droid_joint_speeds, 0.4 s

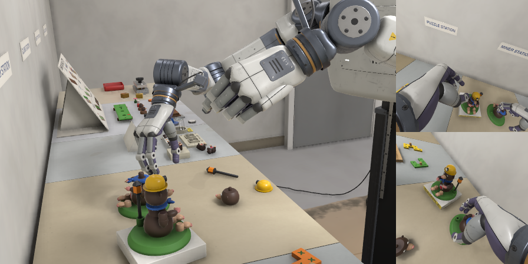R joints 45 42 -42 96 56 -68 24, 613 -196 112, -6 19 -98, 96 28 0, 62, tips 15 9 124, 24 85 125, 6 87 125, -10 40 66, -21 39 60. L joints 70 39 -56 97 60 -54 80, 668 73 311, 14 -75 -64, -98 -18 0, 11, tips 15 -28 125, 15 -66 125, 6 -44 74, -10 -40 66, -22 -39 59. Torso joints 674. Base. Camera 1062 562 470, -56 -77 -31, -80 60 -4

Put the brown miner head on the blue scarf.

[0.00, -0.19, -0.44, 0.62, -0.95, -0.58, 0.51, 0.47, 0.000, 0.009, 0.000, 0.000, -0.007, 0.000, 0.000, -0.009, 0.000, 0.000, 0.000, -0.003, 0.000, 0.000, 0.000, 0.00, 0.00, 0.00, 0.00, 0.00, 0.00, 0.00, 0.88, 0.000, 0.000, 0.000, 0.000, 0.000, 0.000, 0.000, 0.000, 0.000, 0.000, 0.000, 0.000, 0.000, 0.000, 0.000, 0.000, 0.000, 0.000, 0.000]
